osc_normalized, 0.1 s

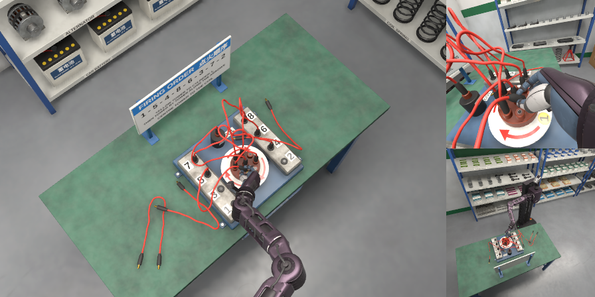R 352 -724 150, 70 -32 -64, -42 -91 0, 0, tips 5 38 102, 15 56 105, 5 37 53, -9 36 47, -18 35 43. Base. Camera 108 -209 1744, 20 -32 -93, -83 -56 1

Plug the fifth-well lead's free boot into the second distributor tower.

[0.000, 0.000, 0.000, 0.000, 0.000, 0.000, 1.00, 0.000, 0.000, 0.000, 0.000, 0.000, 0.000, 0.000, 0.000, 0.000, 0.000, 0.000, 0.000, 0.000, 0.000, 0.000, 0.000, 0.000, 0.000]
